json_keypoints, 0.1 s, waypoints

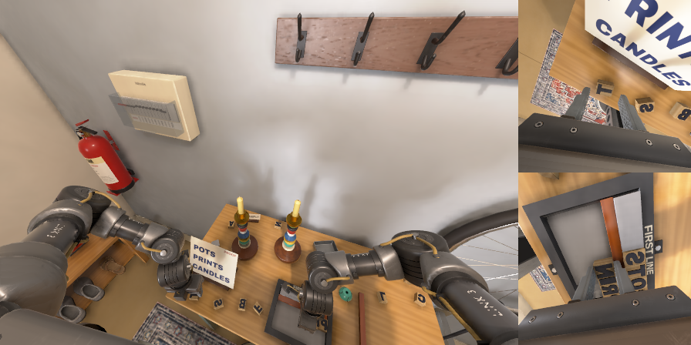R 308 -111 33, -1 0 -100, 99 -17 -1, 33. L 290 303 54, 0 -1 -100, 15 -99 1, 52. Base. Camera 133 17 822, 75 15 -65, 19 -98 0
{"right": {"points": [308.6, -110.7, 153.0, 281.8, -106.4, 33.2, 333.8, -115.4, 32.9]}, "left": {"points": [289.7, 303.2, 174.2, 295.1, 267.2, 54.4, 284.7, 338.1, 54.0]}, "base": [0.0, 0.0, 0.000]}

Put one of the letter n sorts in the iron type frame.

{"right": {"points": [310.1, -113.1, 151.6, 299.6, -111.8, 31.6, 319.4, -114.9, 31.5]}, "left": {"points": [289.2, 303.2, 175.3, 295.5, 267.2, 55.5, 284.8, 338.1, 55.1]}, "base": [-0.4, 0.0, 0.000]}
